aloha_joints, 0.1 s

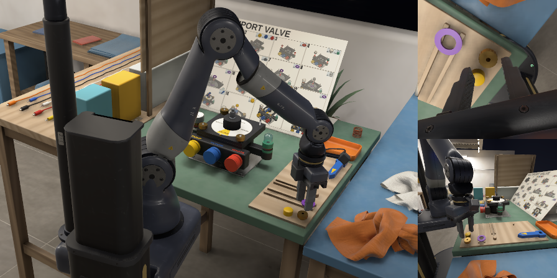R joints 66 29 98 0 53 -12, 223 -365 64, 0 0 -100, -81 -59 0, 38. Torso joints 479. Base. Camera -966 -470 870, 84 27 -48, 32 -95 4
[1.151, 0.513, 1.714, -0.003, 0.918, -0.205, 0.34, 0.479, 0.000, 0.000, 0.000]

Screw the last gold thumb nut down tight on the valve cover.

[1.153, 0.557, 1.733, -0.003, 0.853, -0.208, 0.34, 0.479, 0.000, 0.000, 0.000]
